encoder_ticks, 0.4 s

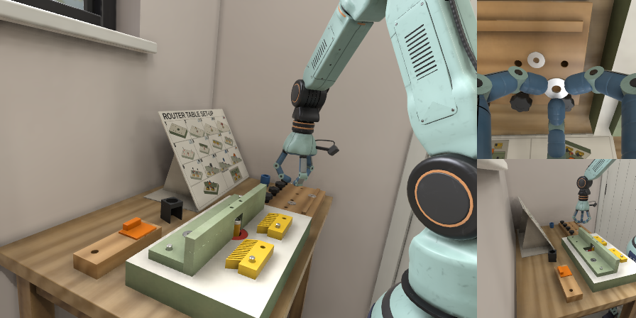R joints 51 11 119 12 43 -114, 241 -314 72, 1 -1 -100, 58 81 0, 19, tips 0 -18 132, 16 8 132, -15 9 133. Torso joints 171. Base. Camera 167 481 312, 29 -93 -23, -94 -32 10
2631,2177,3397,2190,2542,750,19,0,-18,132,16,8,132,-15,9,133,171,0,0,2048

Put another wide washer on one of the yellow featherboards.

2501,2056,3531,2174,2513,887,4,0,-13,129,8,5,127,-7,4,128,171,0,0,2048
